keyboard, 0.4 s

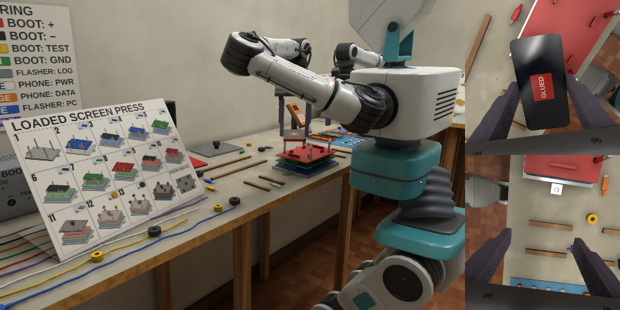R 399 261 1272, 0 100 0, -70 0 72, 91. L 196 250 1095, 0 100 -1, 99 0 -14, 68. Base. Camera 390, 0 28 96, 100 1 0

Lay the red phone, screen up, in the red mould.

L> d24 r5 w14 e24 x8
